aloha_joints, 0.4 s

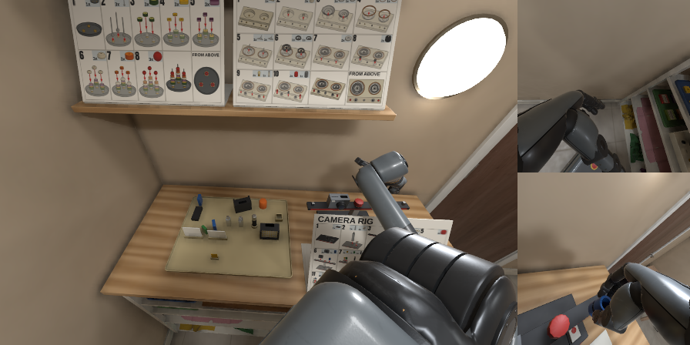R joints -29 31 40 108 7 -86 66, 198 -717 1111, -2 -3 -100, -14 -99 4, 22, tips 17 26 123, 25 64 124, 6 65 125, -14 43 57. L joints -28 6 9 74 61 -35 19, 245 303 726, 26 -76 -60, -49 -64 59, 96, tips 17 13 122, 29 -106 123, 6 -107 125, -18 -107 121. Torso joints 894. Base. Head -40 42. Camera 114 -54 1656, 57 -48 -67, -64 -77 0
[-0.482, 0.110, 0.166, 1.289, 1.066, -0.604, 0.337, 1.00, 0.017, 0.013, 0.122, 0.029, -0.106, 0.123, 0.006, -0.107, 0.125, -0.018, -0.107, 0.121, -0.507, 0.541, 0.694, 1.886, 0.116, -1.501, 1.150, 0.23, 0.017, 0.026, 0.123, 0.025, 0.064, 0.124, 0.006, 0.065, 0.125, -0.014, 0.043, 0.057, 0.894, 0.000, 0.000, 0.000, -0.697, 0.732]

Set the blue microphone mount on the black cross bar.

[-0.482, 0.110, 0.166, 1.289, 1.066, -0.604, 0.337, 1.00, 0.017, 0.013, 0.122, 0.029, -0.106, 0.123, 0.006, -0.107, 0.125, -0.018, -0.107, 0.121, -0.489, 0.557, 0.705, 1.785, 0.107, -1.432, 1.151, 0.08, 0.017, 0.035, 0.121, 0.025, 0.060, 0.123, 0.006, 0.059, 0.123, -0.014, 0.043, 0.057, 0.894, 0.000, 0.000, 0.000, -0.696, 0.732]
